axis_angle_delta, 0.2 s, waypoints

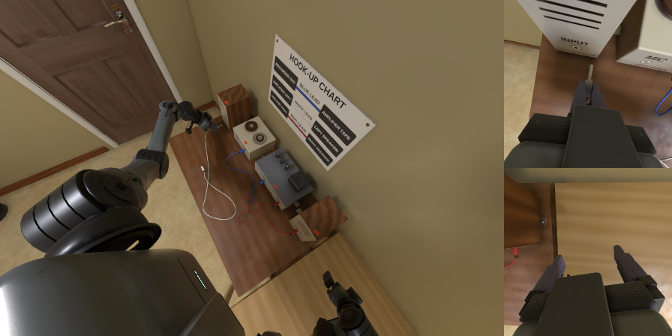R 337 -268 141, 34 0 -94, 1 -100 0, 94. L 439 647 78, 47 -9 -88, -19 -98 0, 12. Base. Head 49 66. Camera 199 45 865, 27 31 -91, 75 -66 0

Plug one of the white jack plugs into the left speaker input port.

right position: 0.0 0.0 0.0; rotation: 0.32 0.95 0.00 0.5
left position: 1.3 1.9 -1.2; gripper: 0.0
base: 0.0 0.0 0.0
head: -0.1 0.0
